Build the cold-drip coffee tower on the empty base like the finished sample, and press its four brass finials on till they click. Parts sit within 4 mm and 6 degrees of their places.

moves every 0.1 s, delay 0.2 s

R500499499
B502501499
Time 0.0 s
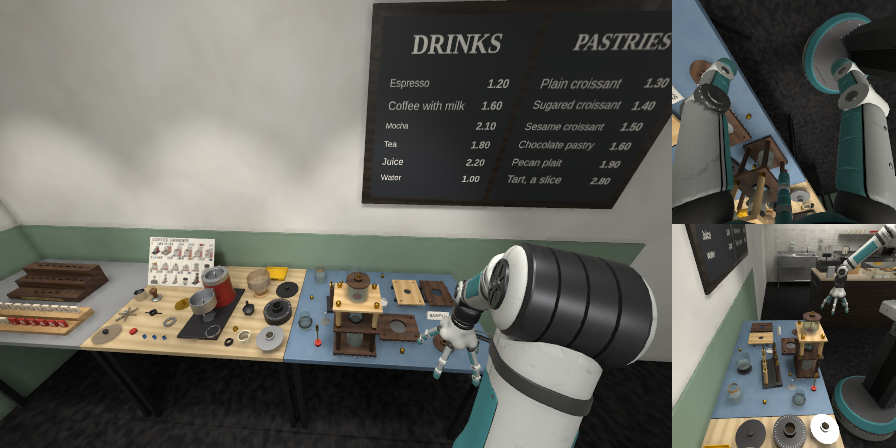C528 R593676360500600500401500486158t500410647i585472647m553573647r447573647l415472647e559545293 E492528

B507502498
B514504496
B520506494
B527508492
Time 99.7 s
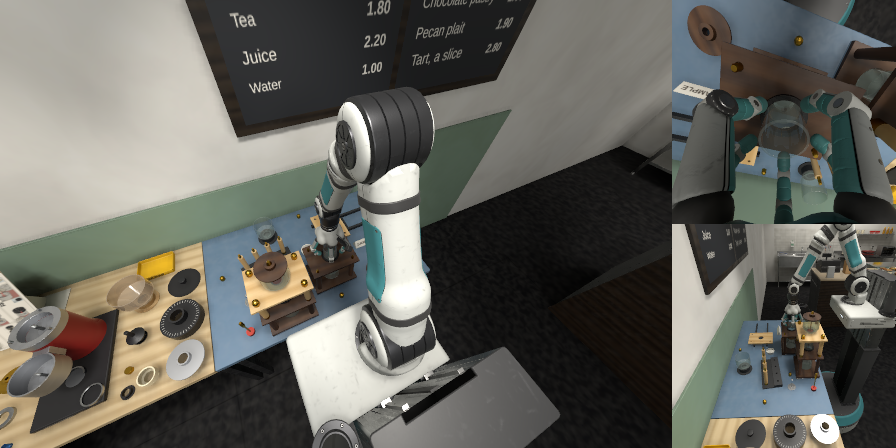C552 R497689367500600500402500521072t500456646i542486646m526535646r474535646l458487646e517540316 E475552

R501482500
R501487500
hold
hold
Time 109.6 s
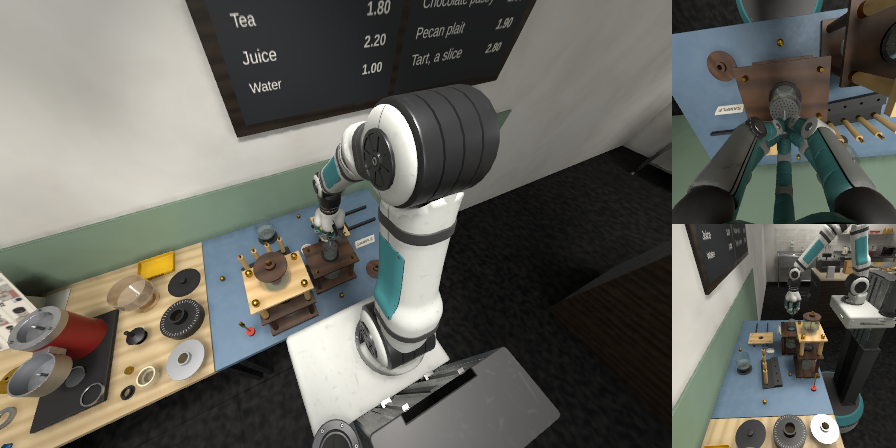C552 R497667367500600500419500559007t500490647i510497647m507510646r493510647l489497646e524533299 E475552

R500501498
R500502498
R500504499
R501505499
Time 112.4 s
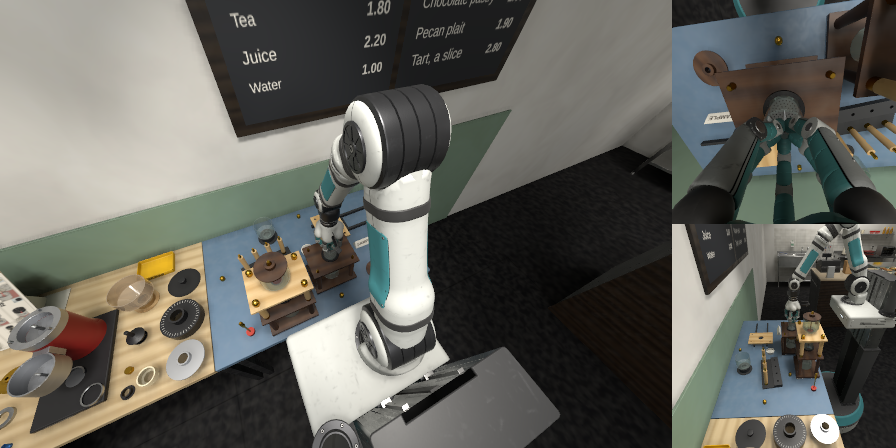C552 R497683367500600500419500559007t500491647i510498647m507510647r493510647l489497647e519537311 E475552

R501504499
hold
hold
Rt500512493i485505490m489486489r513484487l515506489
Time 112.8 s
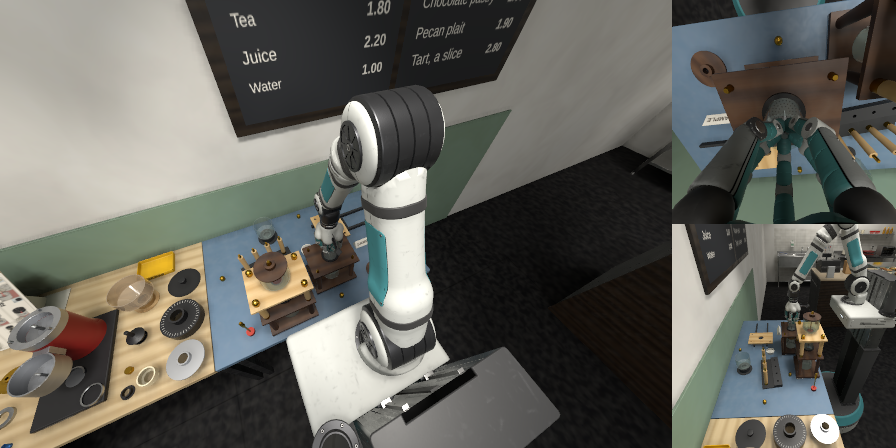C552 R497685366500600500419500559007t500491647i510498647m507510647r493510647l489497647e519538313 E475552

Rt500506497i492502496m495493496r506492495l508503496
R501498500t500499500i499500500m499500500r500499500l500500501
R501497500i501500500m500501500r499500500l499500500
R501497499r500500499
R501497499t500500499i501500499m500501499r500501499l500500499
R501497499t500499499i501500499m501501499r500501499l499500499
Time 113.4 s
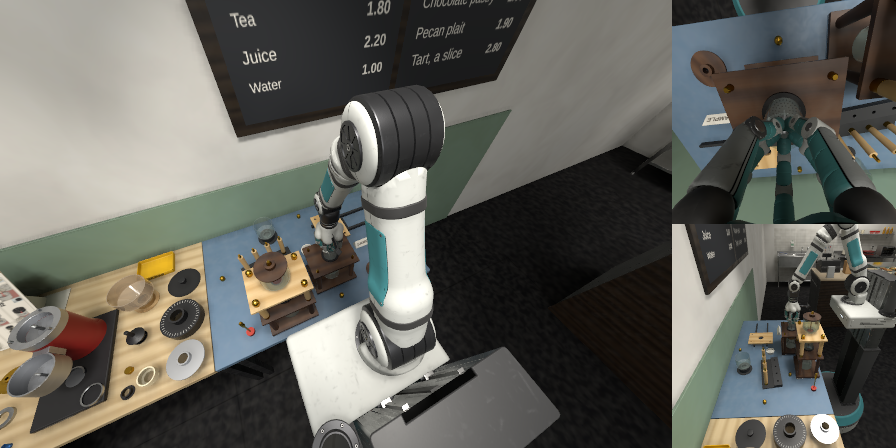C552 R497685367500600500419500559010t500489648i511497648m507511648r492511648l488496648e519538313 E475552

Rt500494499i505498499m503504499r497504499l495498499
R502496499t500491499i507497499m506507499r495506499l491497499
R502490500t500489500i509496500m507508500r494508500l490496500
R501484501t500489500i510496500m507509500r494509500l489496500
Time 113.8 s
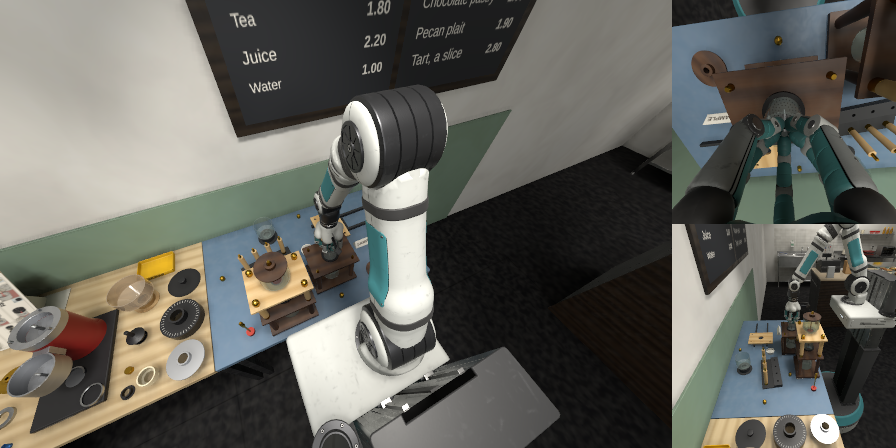C552 R497684367500600500419500559013t500487647i513497647m508513647r491513647l486496647e519538312 E475552

R499482505500501500500t500490500i511496500m507509500r494509500l489496500
R497485511500503500500t500490500i512496500m507509500r493509500l489496500
R494492523500505500500t500489500i512496500m507509500r493509500l489496500
R490498534500507500500t500489500i512496500m507510500r493510500l489496500
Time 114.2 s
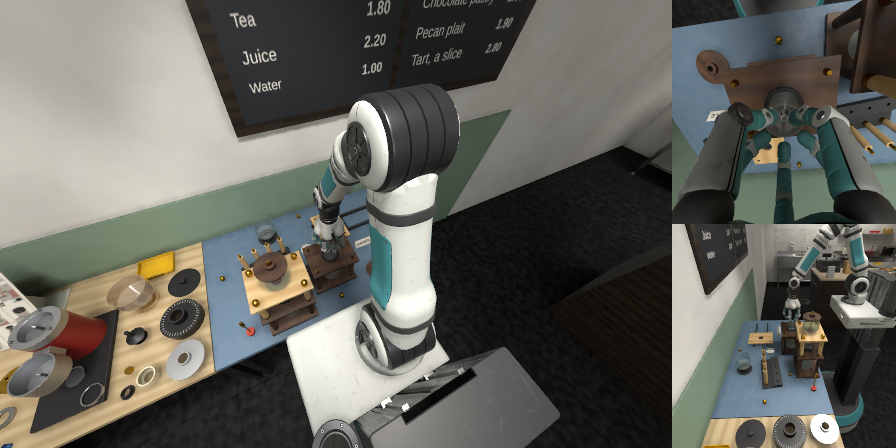C552 R496678368500600500419500559038t500474647i523492646m516522646r484522646l475492646e520536308 E475552

R486507539500509500500t500488500i512496500m507510500r493510500l488496500
R484516539500511500500t500491500
R482525536500512500500m503504500r497504500l495499500
R480532533500513501500m501501500r499501500
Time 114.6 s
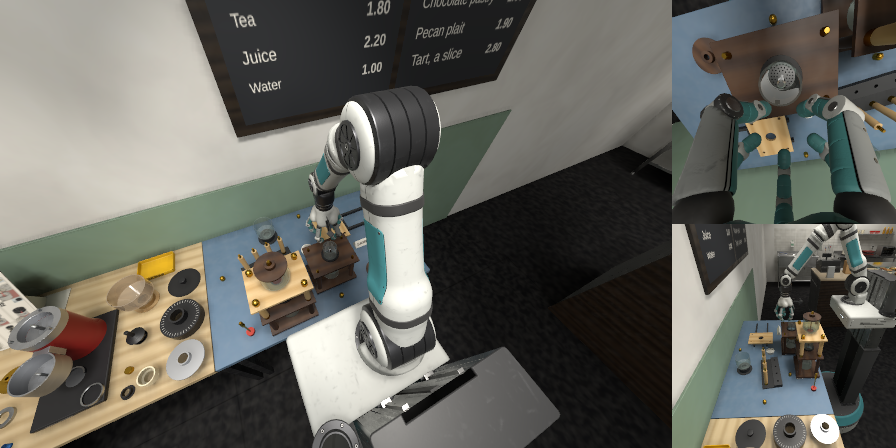C552 R492677381500600500426500567065t500460647i537488646m524533646r476533646l462487646e517540316 E475552

R479537527501514501500
R479540522501514500500
R479542517501514500500
R478542512501513501500
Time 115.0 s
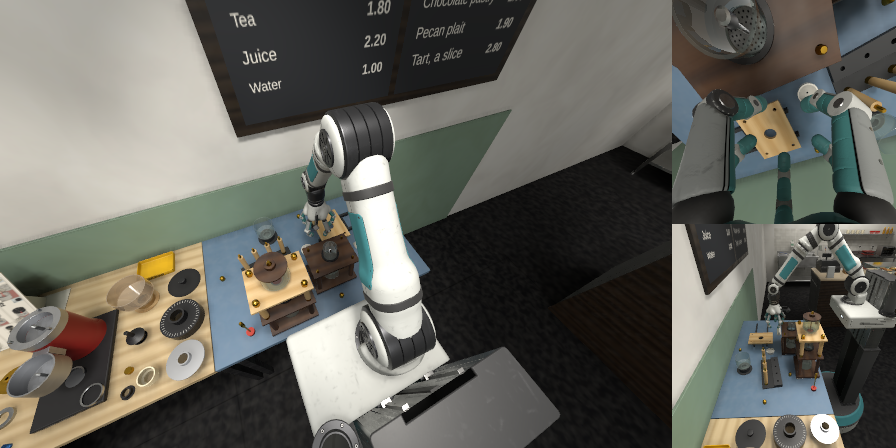C552 R483691395500600499441501580074t500455647i542486646m527537646r474537646l457486646e510553332 E475552

R479539503501512501500
R481537495501510501500
R484536489501509500500
R487536488501508500500
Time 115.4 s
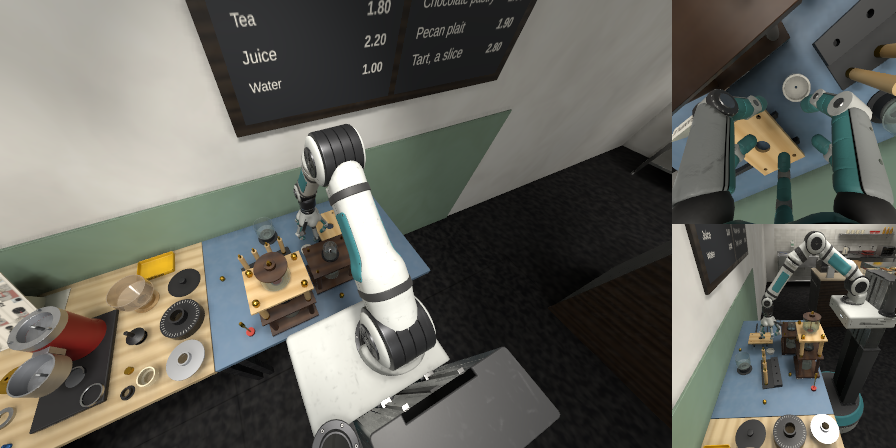C552 R473709400500600499458501591074t500455647i542486646m527537646r474537646l457486646e501567343 E475552

R492530491500505501500
R497522496500502501500
R501511499
hold
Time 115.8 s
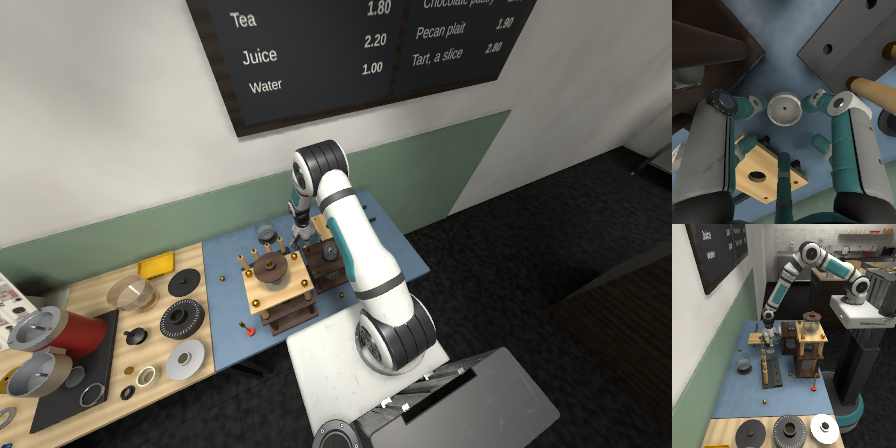C552 R467725397500600500468500595074t500455647i542486646m527537646r474537646l457486646e495577347 E475552

hold
hold
R501506499
R501513499
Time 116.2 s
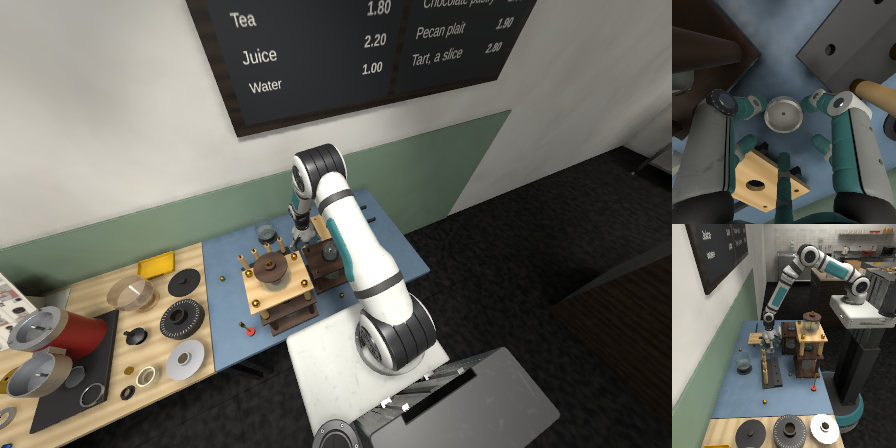C552 R467728396500600500469500595074t500455647i542486646m527537646r474537646l457486646e494579348 E475552

R502518500
R502518500
R501516499
R501513499
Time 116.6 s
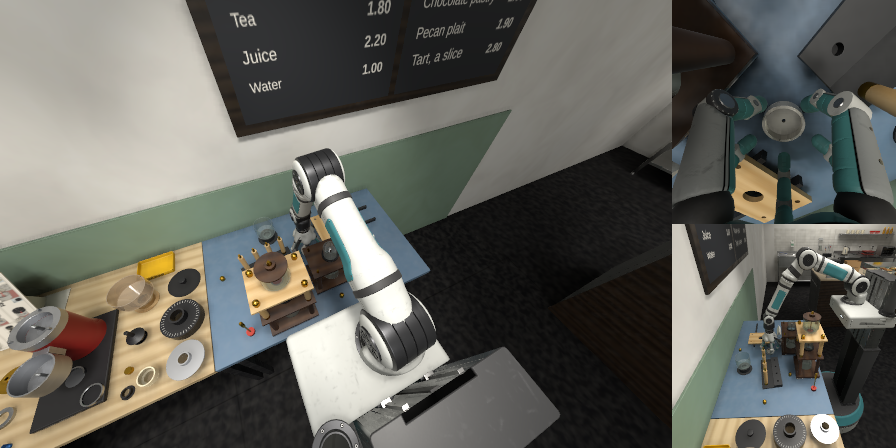C552 R467734396500600500469500595074t500455647i542486646m527537646r473537646l457486646e493583349 E475552

R501507500
hold
hold
hold
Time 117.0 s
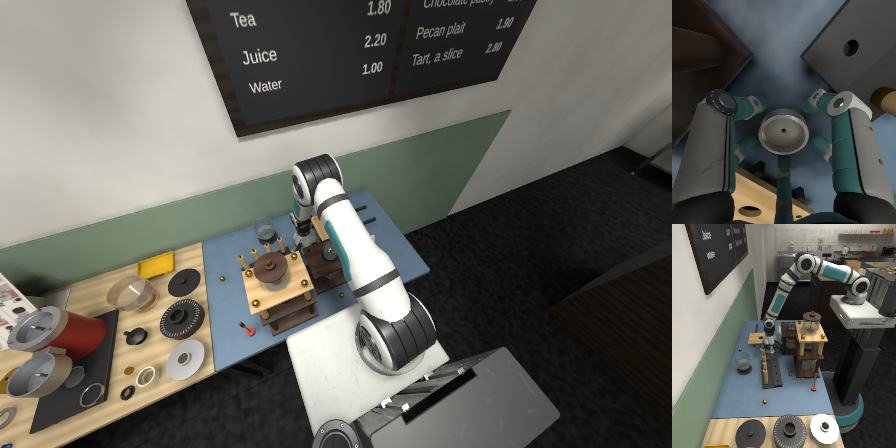C552 R467739396500600500469500595074t500455647i542486646m527537646r473537646l457486646e492588351 E475552

Rt500504500i497501500m498498500r502497500l503500500
Rt500507500i494502500m496495500r504495500l506502500
Rt500510500i491503500m494492500r506492500l509503500
Rt500505500i494502500m494492500r506492500l510503500
Rt500505500i496501500m498497500r503496500l504501500
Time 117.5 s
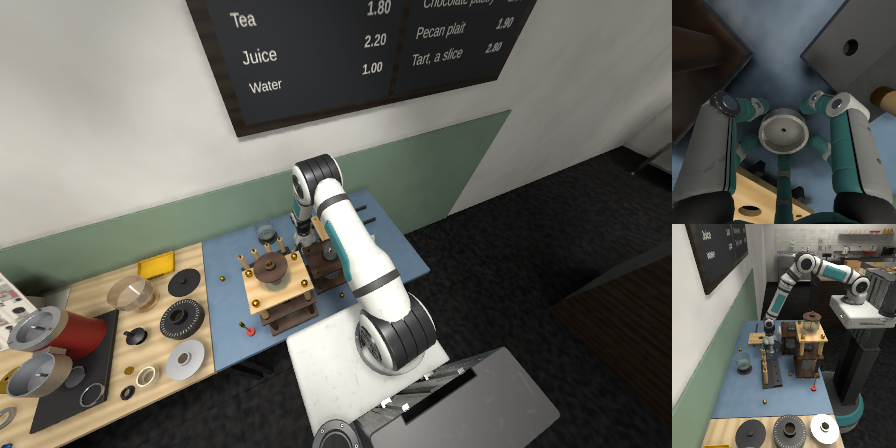C552 R467739396500600500469500595066t500460647i539487646m525534646r476534646l460487646e492588351 E475552

Ri496501500m498497500r499500500l504501500
Rt500506498i493502498m496494498r504494498l506502498
Rt500512495i484505494m490487494r510486493l515505494
Rt500517493i478507490m486481490r515479489l522507490
hold
